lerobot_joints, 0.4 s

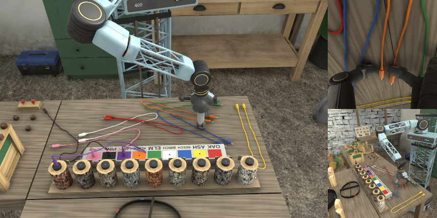R joints 41 94 58 115 72 -54 111, 579 135 805, 2 16 -99, -85 53 7, 22, tips 0 -24 157, 30 123 159, 0 22 160, -30 123 159. Torso joints 719. Camera 1418 -291 1751, -70 19 -69, 28 96 -1
{"j1.pos": 40.8, "j2.pos": 93.9, "j3.pos": 57.5, "j4.pos": 114.6, "j5.pos": 72.0, "j6.pos": -53.7, "j7.pos": 111.4, "grip.pos": 14, "thumb_x.pos": 0.0, "thumb_y.pos": -23.7, "thumb_z.pos": 157.1, "index_x.pos": 30.3, "index_y.pos": 122.7, "index_z.pos": 158.9, "middle_x.pos": 0.0, "middle_y.pos": 21.7, "middle_z.pos": 160.1, "ring_x.pos": -30.3, "ring_y.pos": 122.7, "ring_z.pos": 158.8, "t1.pos": 718.7}

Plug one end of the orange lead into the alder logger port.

{"j1.pos": 39.2, "j2.pos": 94.4, "j3.pos": 57.9, "j4.pos": 113.1, "j5.pos": 72.4, "j6.pos": -53.8, "j7.pos": 111.5, "grip.pos": 15, "thumb_x.pos": 0.0, "thumb_y.pos": -24.0, "thumb_z.pos": 157.7, "index_x.pos": 30.3, "index_y.pos": 125.2, "index_z.pos": 156.4, "middle_x.pos": 0.0, "middle_y.pos": 21.5, "middle_z.pos": 160.5, "ring_x.pos": -30.3, "ring_y.pos": 125.3, "ring_z.pos": 156.4, "t1.pos": 718.4}
